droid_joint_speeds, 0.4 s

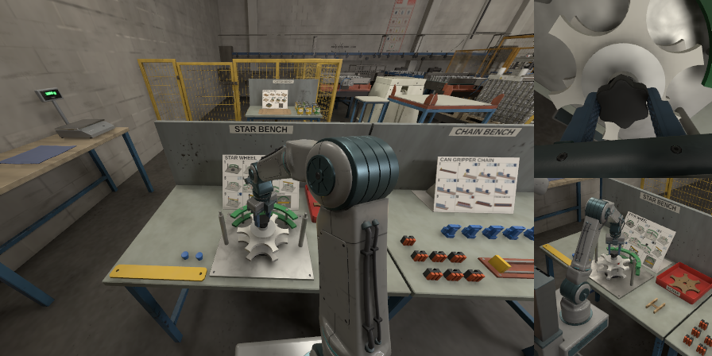R joints -1 20 18 107 -7 54 -18, 507 128 157, 0 0 -100, 65 -76 0, 49. Torso joints 519. Base. Camera 12 145 688, 83 -6 -56, -7 -100 0

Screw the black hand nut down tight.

[-0.31, -0.02, -0.38, 0.00, 0.15, -0.01, 1.85, 0.67, 0.000, 0.000, 0.000, 0.000]
